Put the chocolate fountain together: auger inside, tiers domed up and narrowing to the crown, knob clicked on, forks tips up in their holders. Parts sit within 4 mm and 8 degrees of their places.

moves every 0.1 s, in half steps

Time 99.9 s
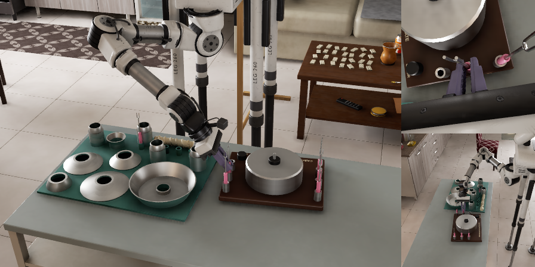C532 R515738586557582488479500402010e423653650

hold
R499504501500500503514
hold
hold
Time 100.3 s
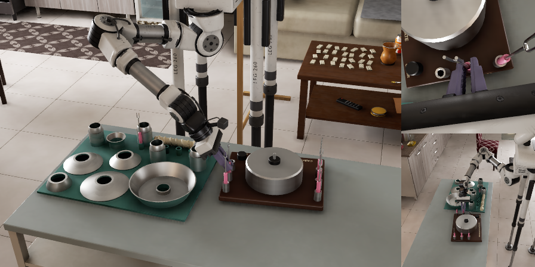C532 R516738586556582488479500402010e424652650

hold
hold
R500500500500500500500
R494492500
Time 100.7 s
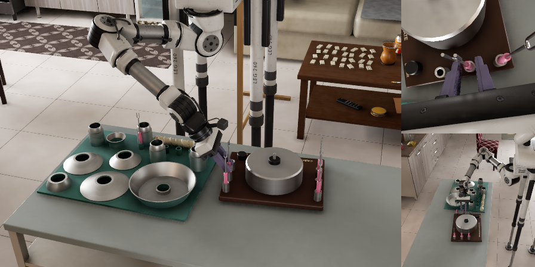C532 R515738586556582488479500402024e424653650

R486478503
R475464507500496500500
R462452511500486500500
R451450517500476500500
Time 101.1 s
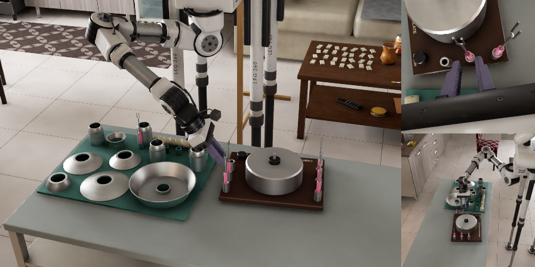C532 R509730588556582491486500401024e421652656

R443458529500468500500
R439470536500462500500
R435480540501460499500
R434486542501460499500e484518535
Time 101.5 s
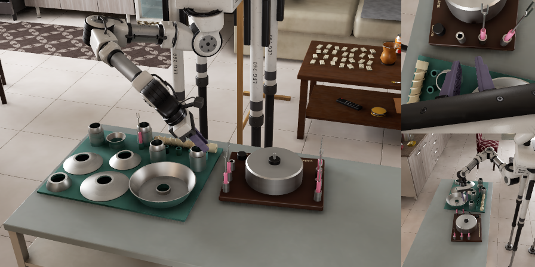C532 R496724595557582507512500401024e415658665

R432490543500462500500
R431490542500462500500
R431492542501460501500
R431496542501460501497
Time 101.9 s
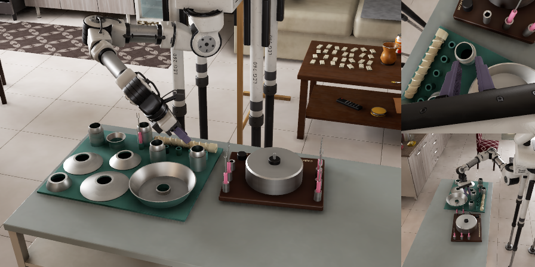C532 R482722605553582522539500408024e413660672

R431498542500460500500
R428498542500462500500e495500523
R428498542501462501500
R428500542501462501500
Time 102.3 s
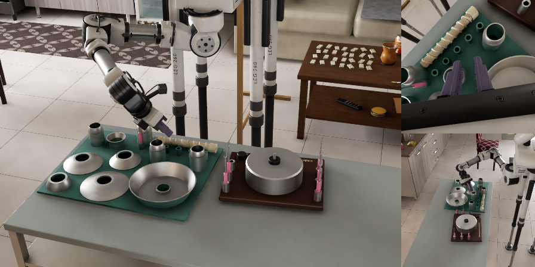C532 R467721614545582536562500422021e412661677

R429504541500460500500
R429506541500460500500
R429506541500462503500e499490518
R429508541500462503500e505464515
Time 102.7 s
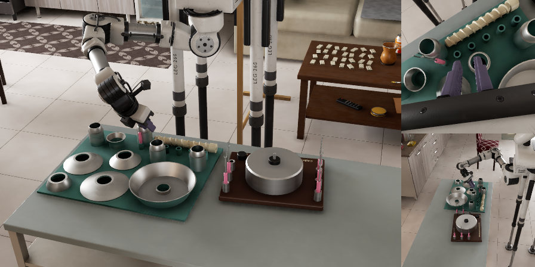C532 R452722622534582546581499442021e411662682

R429512541501462501500e505466515
R441518540501464501500e501488517
R459528538500468500500e498506517
R478532532500476500500
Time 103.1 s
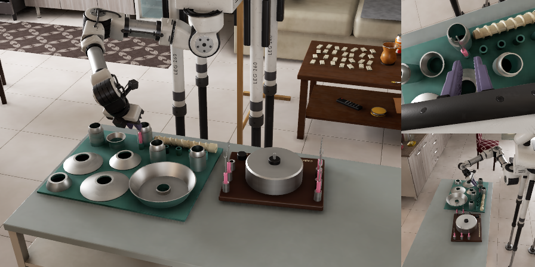C532 R442726630523582553592500461021e411658685

R494530524500486500500
R502520515
hold
hold
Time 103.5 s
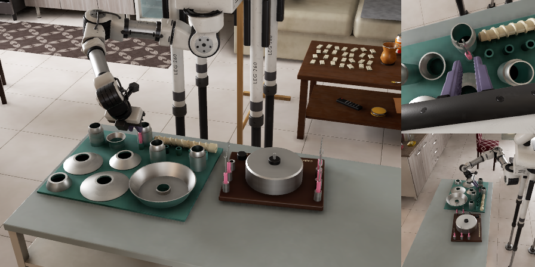C532 R441730634519582554594500467021e411660687

hold
R502510504
R503520511
R506530520
R508534524
